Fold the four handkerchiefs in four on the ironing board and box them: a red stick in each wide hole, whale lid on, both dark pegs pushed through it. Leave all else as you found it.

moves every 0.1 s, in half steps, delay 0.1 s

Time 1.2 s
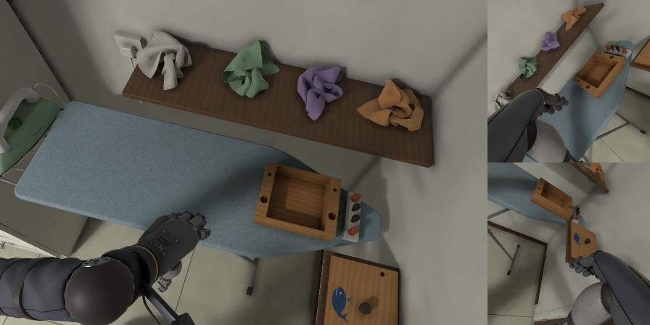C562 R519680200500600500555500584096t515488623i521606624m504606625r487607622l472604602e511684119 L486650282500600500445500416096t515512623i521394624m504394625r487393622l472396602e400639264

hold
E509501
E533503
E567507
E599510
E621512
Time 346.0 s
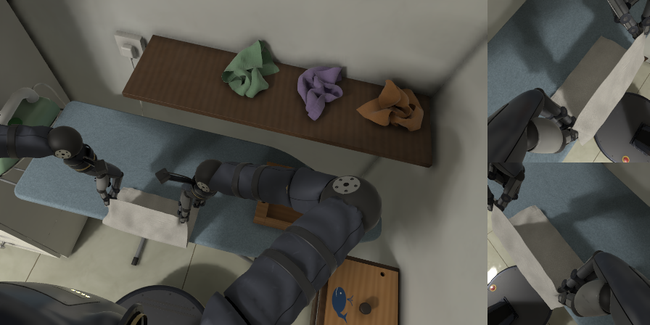C562 R476714323478578441479555581000t517542625i523550626m505546626r490543556l478542551e551621298 L424717334485579441444444439000t516456624i525449626m505453625r490457556l478458551e342643331

R507528531490498497500e476514522 L507524530493502505500
R507532530490498497500 L506528528493502505500
R505536526492498496500 L507532525491502505500
R504536522493498498500 L506534521491502505500
R503536520491498499500 L504534518493502505500
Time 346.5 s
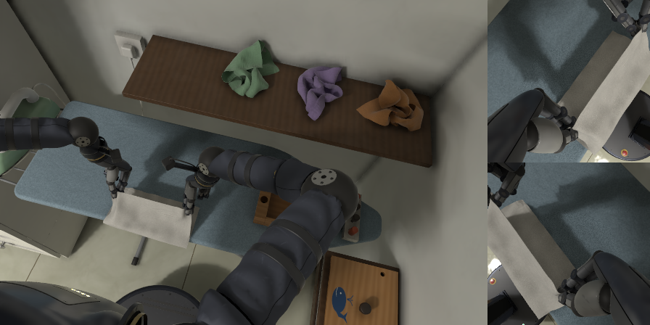C562 R478723331481573434479562575000t517542625i523550626m505546626r490543556l478542551e545628303 L426724341480574435446437445000t516456624i525449626m505453626r490457556l478458551e351647334

R504534516491498499500 L503530514495502504500
R502530512496498500500 L502526512497502503500
R503524507497498499500 L503520507496500501500
R500516504 L501516504498500501500
R501508502498500501500
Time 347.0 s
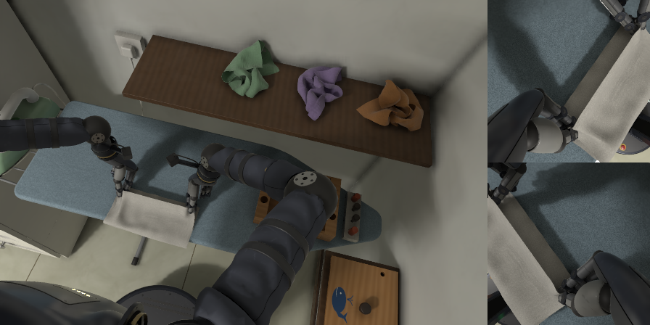C562 R479731334483569430478567571000t517542625i523550626m505546626r490543556l478542551e540635305 L427731344478570432447433448000t516456624i525449626m505453626r490457556l478458551e356651334

R500502500
L500498500500500500500
hold
L500500500
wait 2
R501500502 L501500502
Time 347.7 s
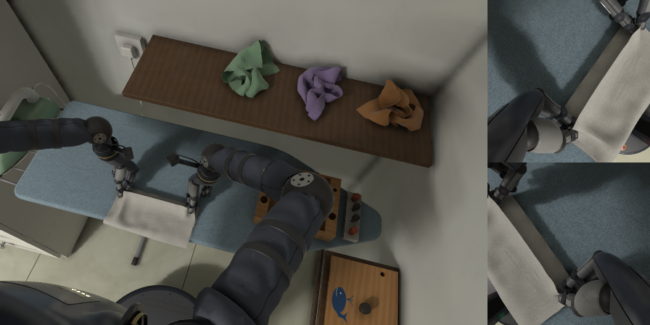C562 R479731334483569429478567571000t517542625i523550626m505546626r490543556l478542551e540635305 L427732345477570432447433448000t516456624i525449626m505453626r490457556l478458551e356651334

R502500506 L501500504
R503502507 L501500504
R501502508 L500502506
R500500504
hold
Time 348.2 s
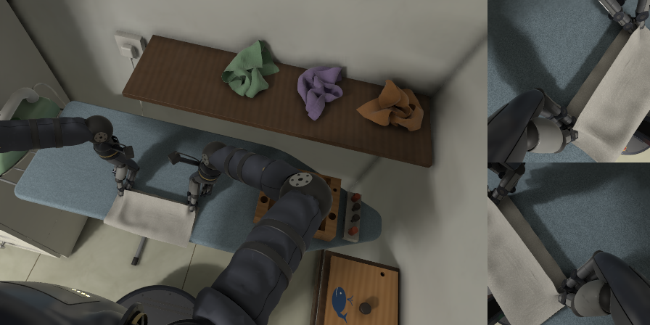C562 R479732336483569429478567571000t517542625i523550626m505546626r490543556l478542551e539636305 L427732346477570432447433448000t516456624i525449626m505453626r490457556l478458551e357651335

hold
Rt501523490i497486494m499490493r500501500 Lt502479491i495512495m499510494
Rt500512494i499494497m500499496r500500503l500499501 Lt501490495i497505497m500502496r500502502l501501502
Rt498496499i500507500m501511499r500499504l501498506 Lt500506499i500492500m500490499r500504505l501501503
Rt497487500i500514501m500517500r500499506l501498505 Lt498515500i500488499m499486499r500502508l501502507
Rt497484501i500516500m500518501r500499504l501499507 Lt498518501i499489499m500483501r500501507l501502506
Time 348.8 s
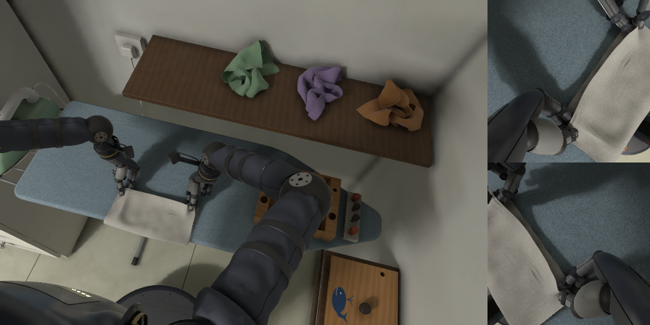C562 R479732336483569429478567571002t516539624i524557626m506555624r490542560l479540555e539636305 L427732346477570432447433448001t517459623i524442626m506445624r490460561l479460554e357651335

Ri499510499 Lt498514501m500487501
Rt500496500i499503499r500500502l500499502 Lt499505501i500497500m500492501r500500502l500500502
Rm500507502r500500502l500500501 Lm500493501r500500501
Ri500498500m500507502r500500502 Lt500499500i500501500m500493502r500500501l500500501
Ri500499500r500500502
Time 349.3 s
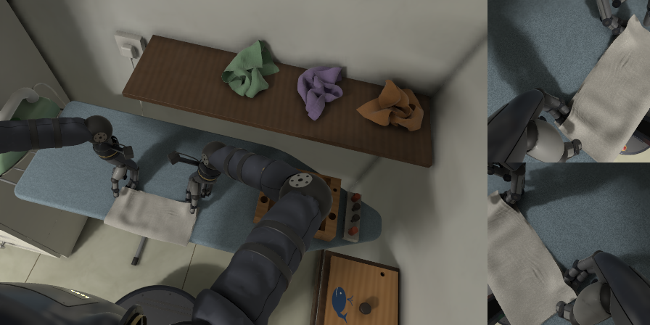C562 R479731336483569430478567571020t515529624i523565625m506562624r490541564l479539559e539636305 L427732345477570432447433448020t515472625i524435625m506438623r490460566l479461559e357651335

Rm500508503 L501502502m500492503
Rr500499501
Rm500509503r500499501 Lm500492503
Lm501492503
hold
Rm501509502 Lm501492502
Rm501510503
Lm500492502
hold
R501504504t500497500i500503500m500513502 L501504502t500503500i500497500m500488501
R505502513m500514502 L500504511498500501500
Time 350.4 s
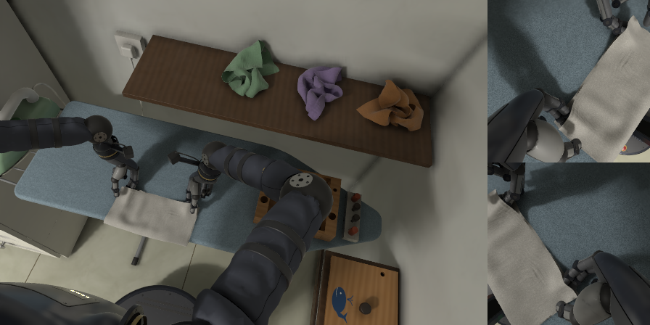C562 R479731336483569430478567571022t515528624i523565625m507564625r490540566l479539559e539636305 L427731345478570432447433448021t515472624i524435625m506436625r490460566l479461559e357651335

R511498524m500514501 L499502522m500487501
R516492530503500501500m500513501 L499498532e514492510
R517486528507500502500 L501496538m500489502
R521480511515502501500m499504501e527468488 L507486531501506502500
R526474488526502501500m500494500 L514472520504510500500m500494502
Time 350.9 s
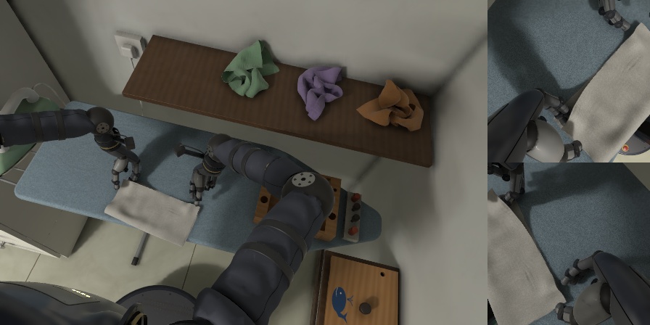C562 R483728342482573434478562575032t515526624i523568625m507579627r490540566l479539559e542633304 L427729353476570433446433449030t515474624i524433625m507425626r490460566l479461559e360649337

R530470472530502501500m500490499 L519462506506512500500m500500501
R534472464531502503500 L523458493506512500500m500507499
R532478467531502503500m500495499e559478442 L527460488506514498500m500508498
R529486468531502503500e557496434 L529466487506514498500m500507498
R522492473529500504500e549512432 L532474488504516499500
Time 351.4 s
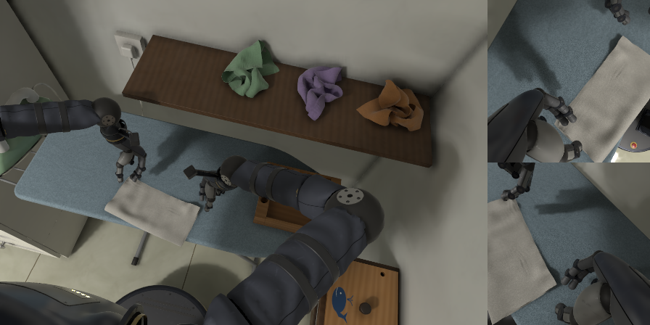C562 R491722334479589459479537591028t515526624i523568625m507568626r490540566l479539559e558625290 L434719352469574440440436452028t515474624i524433625m507431625r490460566l479461559e363645339

R518498474529500502500e540520436 L535484485502520499500
R513500472530500501500e537524433 L537488484501522497500
R510500469531498503500 L537490484501522497500
R507500467531498503500 L539490483501522497500
R506500466533500503500 L539492483501522497500
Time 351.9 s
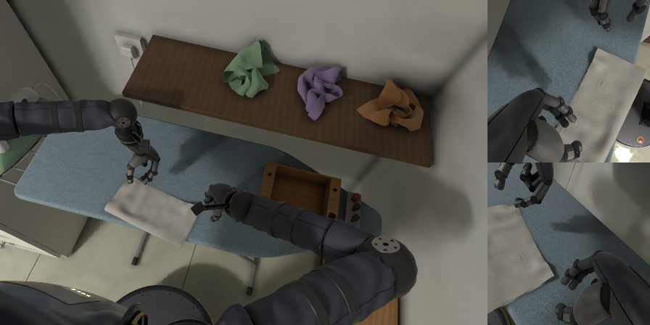C562 R495722327477596485478509597027t515526624i523568625m507568626r490540566l479539559e568632270 L443716348459575449430438465027t515474624i524433625m507432625r490460566l479461559e372644341

R506502464533500503500 L539492483501520497500
R503502463530500501500 L540492481501520497500
R499502464530500501500 L540494481501522497500
R497502465533498503500 L540496481501522497500e539494502
R495504463533498503500 L539496479500522496500
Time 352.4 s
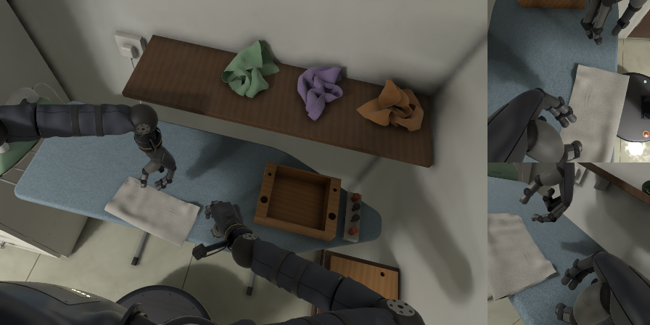C562 R495722318474596514478480595027t515526624i523568625m507568626r490540566l479539559e571642248 L454714344451577458423440479027t515474624i524433625m507432625r490460566l479461559e383644342

R495506463531500503500 L539496479500522496500
R491504465531500503500 L539498479501520497500
R490504467532498501500 L541496478501520497500
R486506469533498503500e490522472 L541498478501522497500
R483508472531496503500e487524483 L541500478501522497500
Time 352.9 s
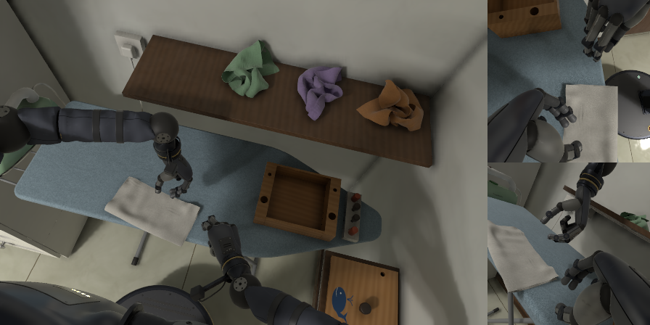C562 R493723310472587541478452585027t515526624i523568625m507568626r490540566l479539559e569648235 L465713338446579470418442495027t515474624i524433625m507432625r490460566l479461559e394644341

R482512475532496505500 L541500478503520497500
R482516475532494505500 L542500476503520497500
R478520474529494504500 L542504476502520499500
R476524475529494504500 L540508476502520499500
R474528476532494505500 L540510476502520499500e547516478
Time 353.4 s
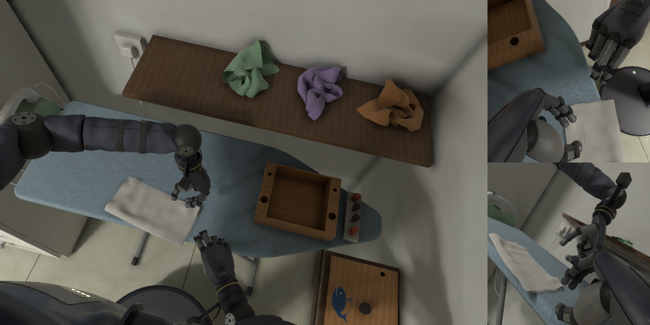C562 R488727304467570563477429567027t515526624i523568625m507568626r490540566l479539559e564658232 L476714332443580482418443510027t515474624i524433625m507432625r490460566l479461559e407645338

R472530476530494506500e470550516 L538510477503518501500e545518477
R473528480527494505500e468546516 L535510479502516499500
R478524487522494502500 L528508483502514499500
R481520488516496503500 L520508486502510499500
R486514492511498502500 L515506488502506499500
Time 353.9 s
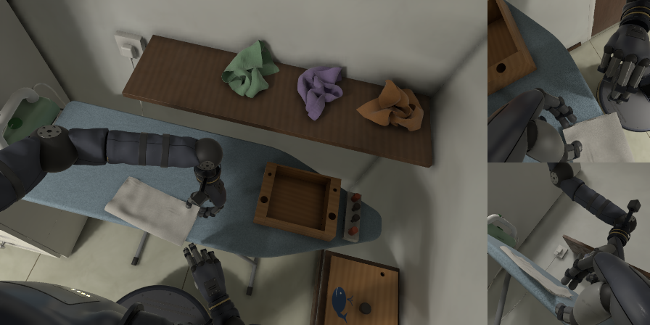C562 R481733300460553575477415547027t515526624i523568625m507568626r490540566l479539559e555670235 L485717328441580492420443521027t515474624i524433625m507432625r490460566l479461559e418647332

R492508496506500500500
hold
L500500500
R500500500
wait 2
R498500501
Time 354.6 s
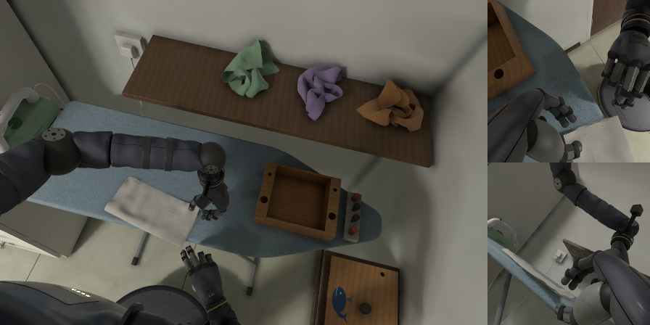C562 R480734299460550577477414545027t515526624i523568625m507568626r490540566l479539559e554671235 L486717327441580493420443521027t515474624i524433625m507432625r490460566l479461559e419648332

R495500504503500501500
R492502507503502501500
R490502508503504501500
R492502507
R492502507503502501500
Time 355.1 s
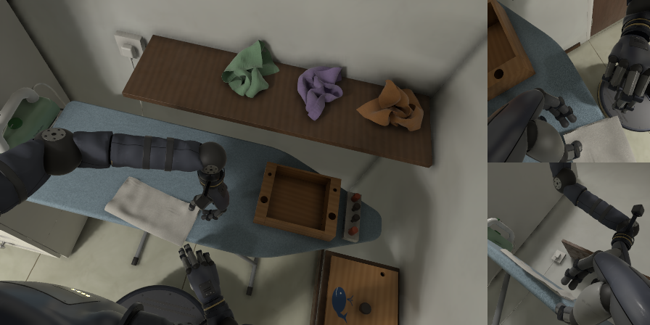C562 R478735301461549578479413544027t515526624i523568625m507568626r490540566l479539559e552673236 L486717327441580493420443521027t515474624i524433625m507432625r490460566l479461559e419648332

R492502507503502501500
R492502507503504501500
R492502507503504501500
R490502508503502501500
R493502509503502501500
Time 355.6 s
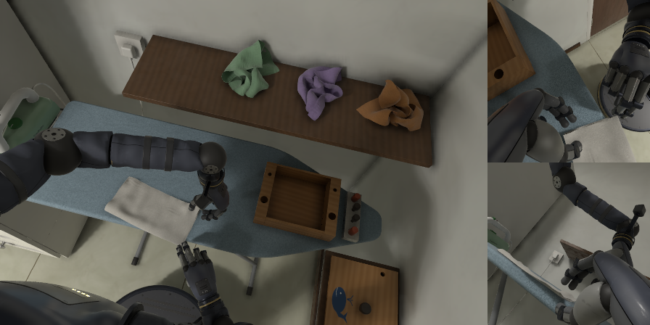C562 R476735303463546581481411542027t515526624i523568625m507568626r490540566l479539559e549676237 L486717327441580493420443521027t515474624i524433625m507432625r490460566l479461559e419648332

R493502509503502501500
R493500509503502501500
R493500509503502501500
R493502509502502499500
R493502509
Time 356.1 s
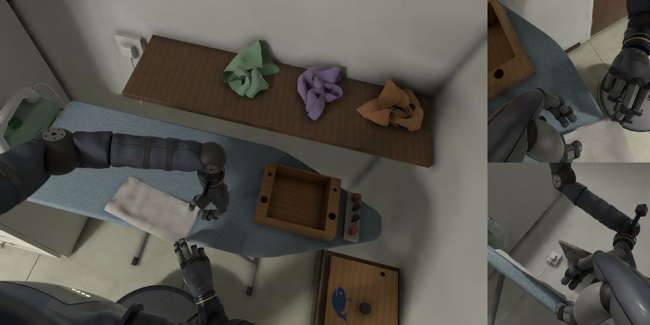C562 R474736306464544582482410540027t515526624i523568625m507568626r490540566l479539559e547678238 L486717327441580493420443521027t515474624i524433625m507432625r490460566l479461559e419648332

R493500509
R495500510
R495500510
R495500508
R495500508
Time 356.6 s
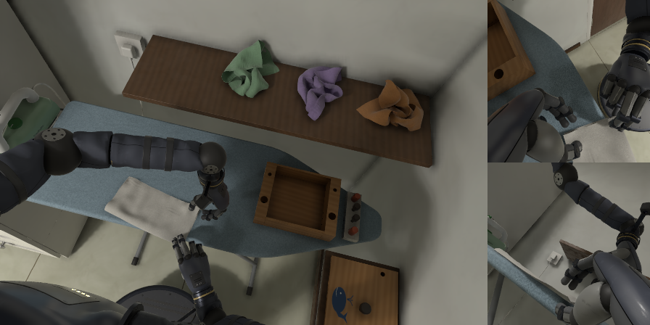C562 R473736308464544582482410540027t515526624i523568625m507568626r490540566l479539559e545679239 L486717327441580493420443521027t515474624i524433625m507432625r490460566l479461559e419648332

R495500510
R495500508
hold
hold
R500500500
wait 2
Rt500504500i500495500m500494500
hold
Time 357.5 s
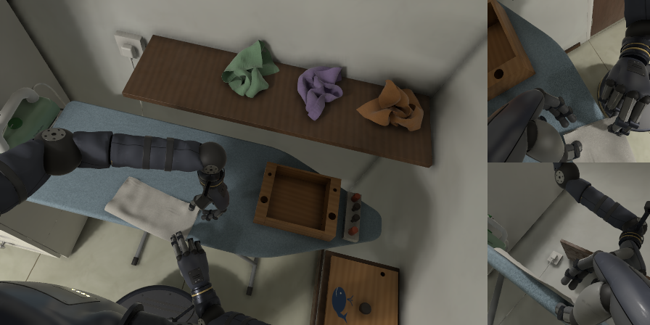C562 R472736310464544582482410540027t515526624i523568625m507568626r490540566l479539559e545680240 L486717327441580493420443521027t515474624i524433625m507432625r490460566l479461559e419648332

Rt500504500i500495500m500494500
Rt500504500i500495500m500494500
Ri500495500m500494500
Rt500504500i500495500m500494500
Rt500504500i500495500m500494500
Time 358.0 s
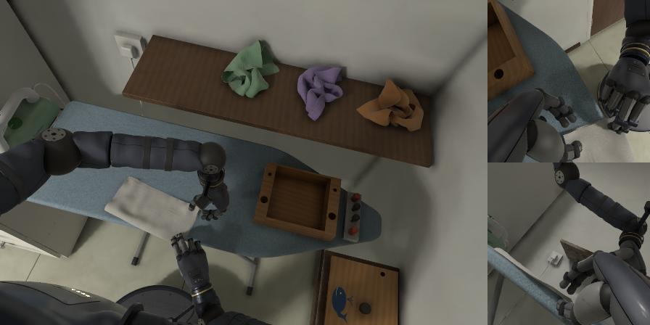C562 R472736310464544582482410540012t515532624i524559625m507558626r490540566l479539559e545680240 L486717327441580493420443521027t515474624i524433625m507432625r490460566l479461559e419648332

Rt500504500i500495500m500494500
Rt500504500i500495500m500494499
Rt500504500i500494500m500494499
Rt500504500i500494499m500495499
Rt500505500i500493499
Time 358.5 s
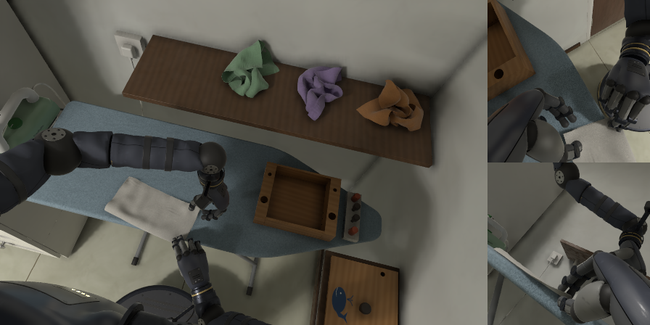C562 R472736310464544582482410540001t515536625i524553626m507551626r490540566l479539559e545680240 L486717327441580493420443521027t515474624i524433625m507432625r490460566l479461559e419648332

Rt500507499m499496499
Rt500509498i499496499m499495498
Rt501520493i497491497m498489495r500500498l500500498
Rt503529488i495488495m498484492r500500497
Rt503531487i495486494m498484491l501500497
Rr500500497
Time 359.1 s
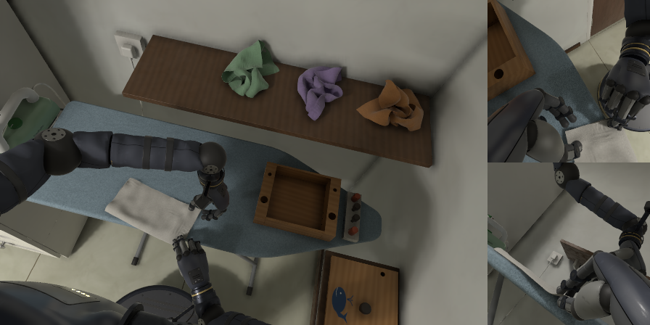C562 R472736310464544582482410540000t514536625i523549625m506550627r490540564l478539558e545680240 L486717327441580493420443521027t515474624i524433625m507432625r490460566l479461559e419648332

Rr500500497l501501498
Rl501500498
Rr500500497l500500498
Rl500500498
Rr500501497l500500498
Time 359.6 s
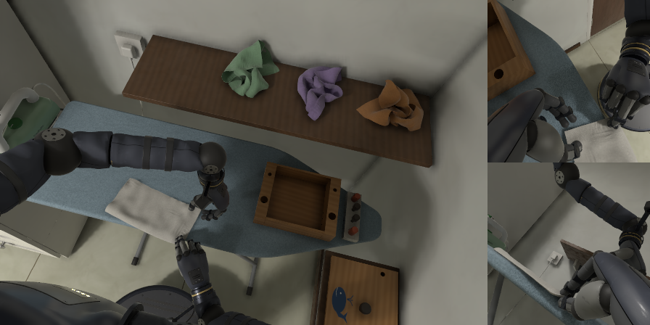C562 R472736310464544582482410540000t513536625i518549625m506550627r490540559l479540554e545680240 L486717327441580493420443521027t515474624i524433625m507432625r490460566l479461559e419648332

Rl500501498
Rl500501498
Rr499501498
Rl500501499
Rr499501499
Rr500502499
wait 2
R500494500503500501500 L502504499503504501500
R500486500505500502500 L505510496506506500500e510512492
R500480500508502504500m498484491 L507514495508508499500e508518488
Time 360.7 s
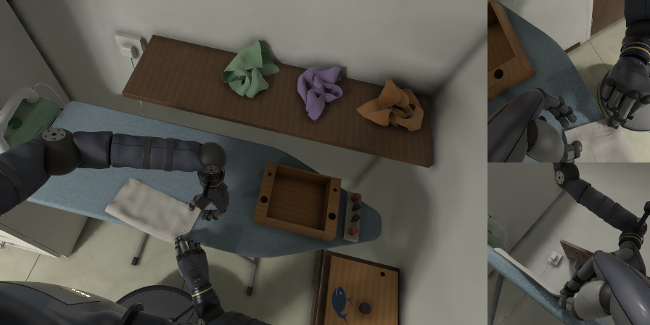C562 R472735310464543583483410539000t513536625i518549625m506550627r490543556l478541551e545680240 L486717327440580495421443522027t515474624i524433625m507432625r490460566l479461559e420649331

R500474500510502505500 L509516495508510499500e512516487
R497472499510502505500 L508518493509510501500e511514485
R498472501510502505500 L508518493511510500500e511514485
R498474501510502505500 L509518495511510500500e510514486
R498474501510502505500 L509518495511510500500e510514486
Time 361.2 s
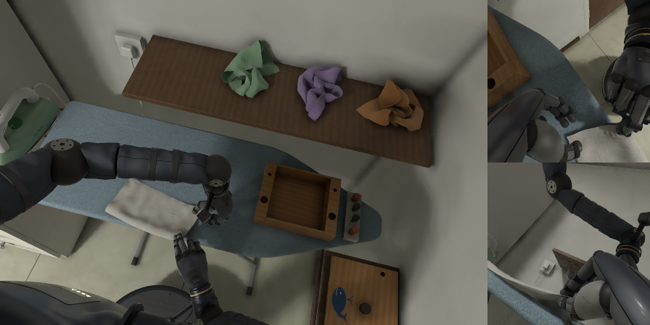C562 R472727310464534587487406531000t513536625i518549625m507550627r490543556l478541551e545680239 L489722326441580507423441524027t515474624i524433625m507432625r490460566l479461559e423653327

R499474503510502505500 L508518493511510500500e510514486
R499474503510502505500 L508516493509510501500e509514484
R499480503510502503500 L505514496506508500500e505514485
R499486503507502502500 L503510497506506498500e503512490
Le502506495
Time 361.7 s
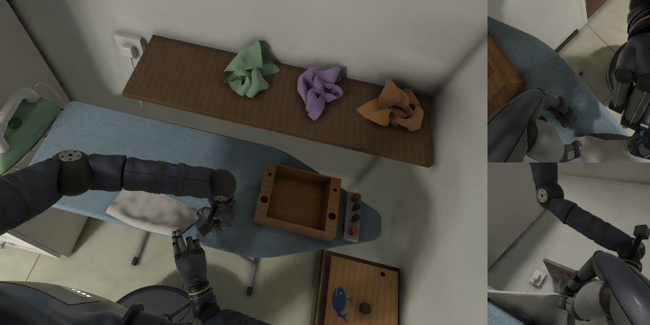C562 R471721311465525590491403523000t513536625i518549625m507550627r490543556l478541551e545680240 L491726325441579519425439525027t515474624i524433625m507432625r490460566l479461559e425656323

R498498501
R498498501
hold
hold
L500498500496502501500t500505500i500495500m500495500
L498494501493502503500t500506500i500494500m500494500
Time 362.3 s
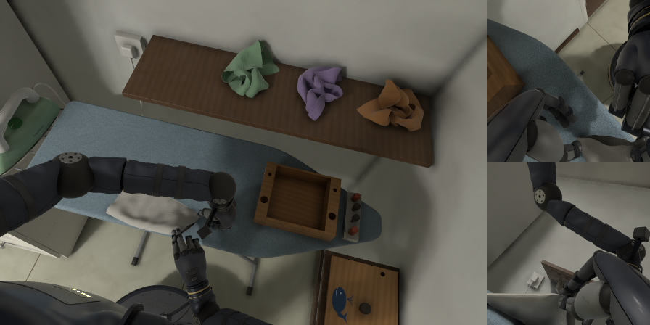C562 R471720311465524590491403522000t513536625i518549625m507550627r490543556l478541551e545680240 L491727324442579520425439526027t515474624i524432625m507432625r490460566l479461559e425656323

L496492501489502504500t500505500
L494494500486502503500
L491494499484504504500
L487496499482504504500
L486496497482504504500
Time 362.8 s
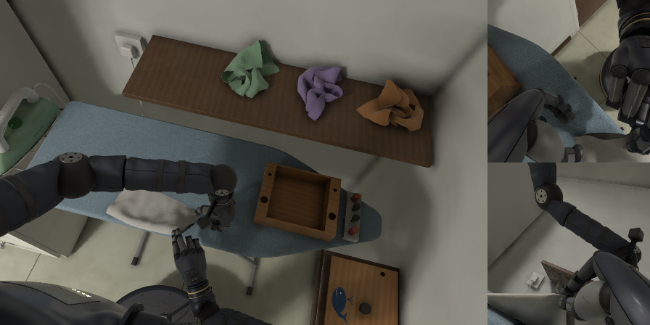C562 R471720311465524590491403522000t513536625i518549625m507550627r490543556l478541551e545680240 L489725324440579512428440535038t515480624i524427625m507426625r490460566l479461559e425656323

L484498497485502506500
L482498496485502506500
L481500494482504504500
L481506494486504503500
L481510494493502503500
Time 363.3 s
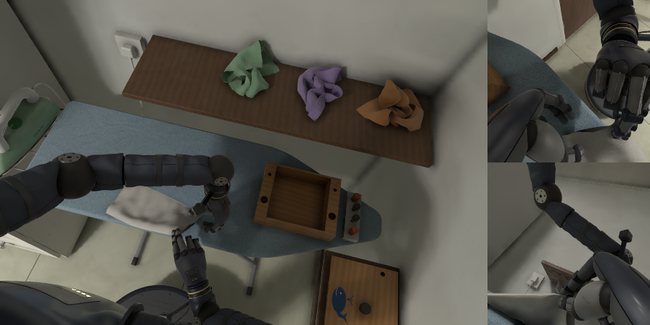C562 R471720311465524590491403522000t513536625i518549625m507550627r490543556l478541551e545680240 L484725323437577501432443547039t515480624i524427625m507426625r490460566l479461559e424658323

L483512496496500501500
L488514496
L492512496
L494508496
hold
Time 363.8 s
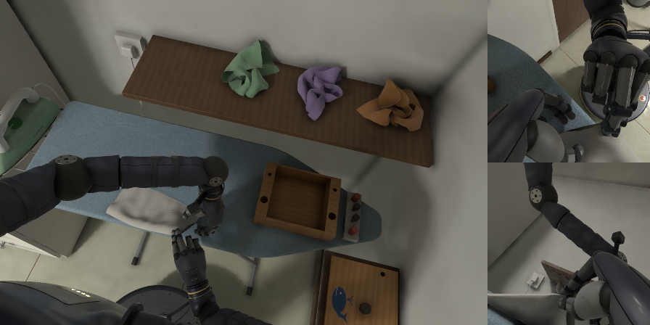C562 R471720311465524590491403522000t513536625i518549625m507550627r490543556l478541551e545680240 L481728322436577500433444548039t515480624i524427625m507426625r490460566l479461559e421660323

hold
hold
L500502500
L500504500
L500506500
L498504501
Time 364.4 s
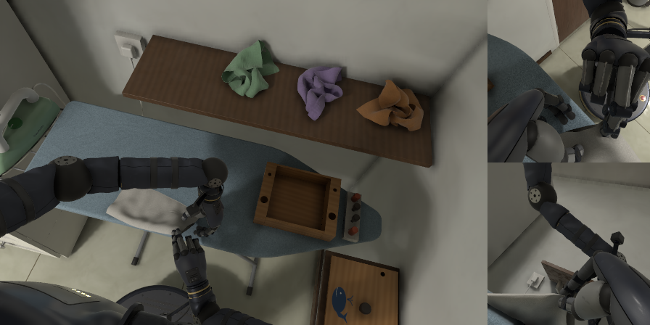C562 R471720311465524590491403522000t513536625i518549625m507550627r490543556l478541551e545680240 L481729321436577500433444548039t515480624i524427625m507426625r490460566l479461559e421660323

L498504501
L498506501
L500506500
L500504500
L500504500
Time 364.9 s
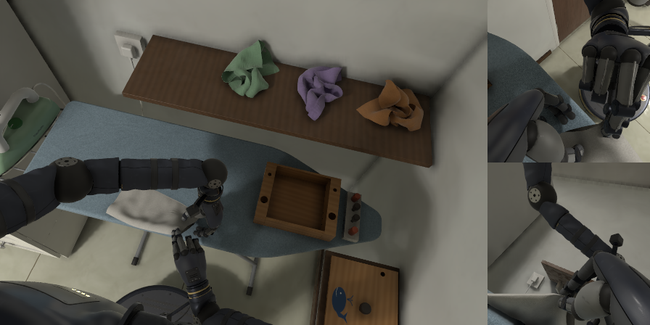C562 R471720311465524590491403522000t513536625i518549625m507550627r490543556l478541551e545680240 L480731321436577500433444548039t515480624i524427625m507426625r490460566l479461559e422661322

hold
hold
L498500501
L496500500
R500498500 L492498496502500499500m499499501
R499496498 L488498496
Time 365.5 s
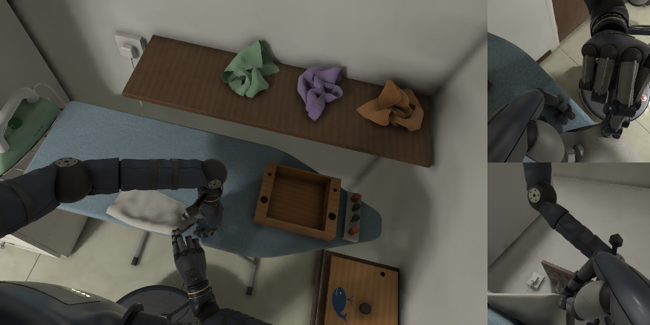C562 R471720311465524590491403522000t513536625i518549625m507550627r490543556l478541551e545680240 L480731321436577500433444548038t515480624i524427625m507427625r490460566l479461559e420661323

R499496498 L489498498
R499496498 L489498498
L489498500m501500500
R500498500 L487500500
R500498500 L487500500
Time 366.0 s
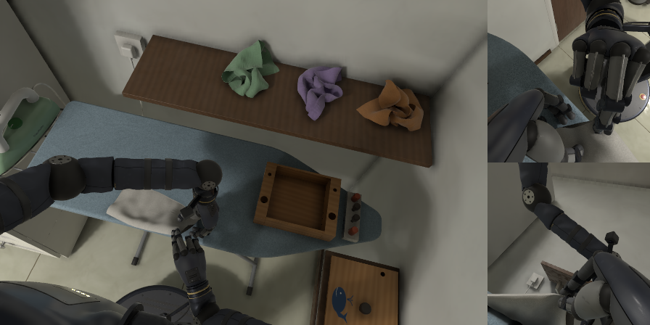C562 R471719311465524590491403522000t513536625i518549625m507550627r490543556l478541551e546679239 L477730321436577500432444548039t515480624i524427625m506426626r490460566l479461559e416662324

R499496498 L490500502
R499496498 L489500504
L490500502
R500498500 L492500501
L493500503
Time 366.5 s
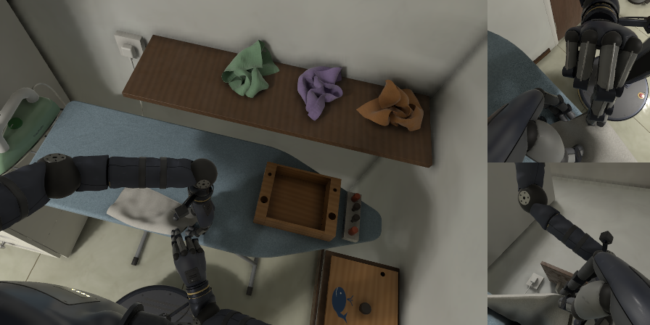C562 R471719311465524590491403522000t513536625i518549625m507550627r490543556l478541551e546679239 L474730321436577500432444548039t515480624i524427625m507426626r490460566l479461559e414662325

R500498500
hold
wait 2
L501498502
L504498505
L505500509
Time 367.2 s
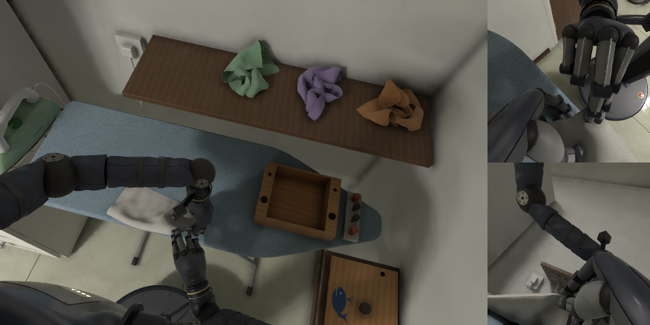C562 R471718311465524590491403522000t513536625i518549625m507550627r490543556l478541551e546679239 L474730322436577500432444548039t515480624i524427625m507426626r490460566l479461559e414662326

L504500511
L504500511
L505498509
L505498509
L504500511
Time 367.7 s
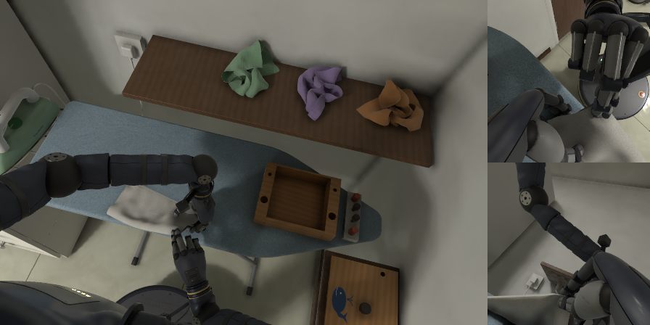C562 R471718311465524590491403522000t513536625i518549625m507550627r490543556l478541551e546679239 L475730325436577500432444548039t515480624i524427625m507426626r490460566l479461559e416661325

L504500511
L506500511
L505500509497500499500
L505498509
L503498509500500500500
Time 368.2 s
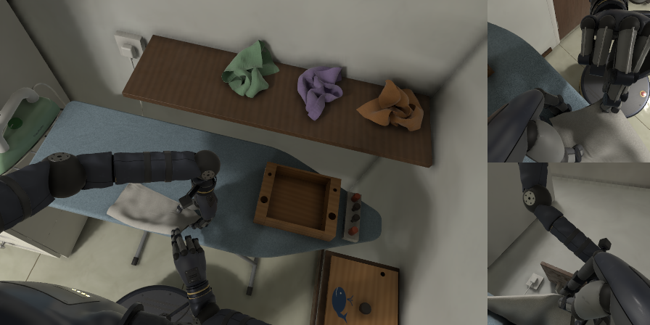C562 R471718311465524590491403522000t513536625i518549625m507550627r490543556l478541551e546679239 L476730328436577499432445548039t515480624i524427625m507426626r490460566l479461559e418660325

L503500509
hold
hold
hold
hold
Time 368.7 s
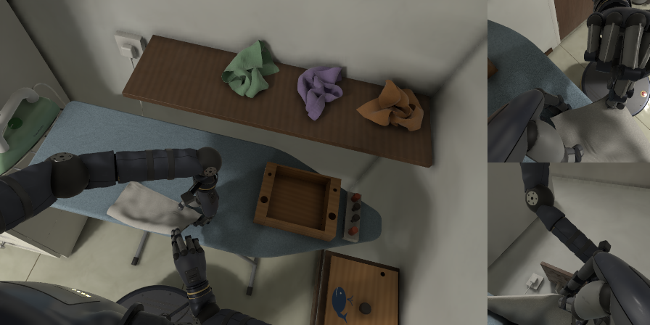C562 R471718311465524590491403522000t513536625i518549625m507550627r490543556l478541551e546679239 L477730329436577499432444548039t515480624i524427625m507426626r490460566l479461559e419660324

hold
L502500499t500495500i500505500m500506500
L504500499
L504500499i500505500m500506500
L504500499t500496500i500505500m500506499
L504500499i500505500m500506500
